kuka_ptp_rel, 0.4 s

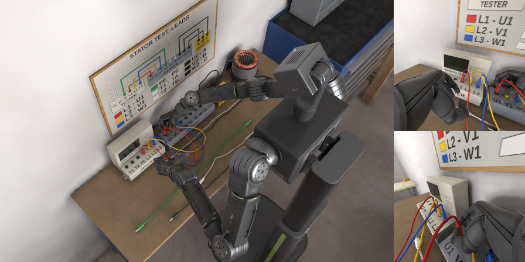R joints 50 -2 -72 39 108 -31 -12, 545 156 920, -36 63 -69, 87 49 0, 1, tips 16 30 90, 15 48 92, 5 38 53, -8 36 47, -19 35 43. L joints -25 30 -1 122 10 -39 80, 431 252 958, 46 -55 -70, -77 -64 0, 9, tips 14 -24 91, 14 -54 92, 6 -37 62, -8 -34 55, -18 -32 50. Torso joints 879. Base. Camera -180 704 2383, 37 -38 -85, -72 -70 1

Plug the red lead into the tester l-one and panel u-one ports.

R: PTP_REL {A1 0.47, A2 -2.72, A3 -0.68, A4 -6.24, A5 5.96, A6 -0.64, A7 -6.54}
R: GRIP(0.0)
R: SET_thumb({thumb_x 1.0, thumb_y 4.0, thumb_z -5.0})
R: SET_index({index_x 2.0, index_y -3.0, index_z -5.0})
R: SET_little({little_x 0.8, little_y 1.1, little_z -0.2})
L: PTP_REL {A1 0.35, A2 0.17, A3 -0.07, A4 -0.19, A5 0.26, A6 -0.19, A7 0.00}
SET_torso({t1 -1.0})
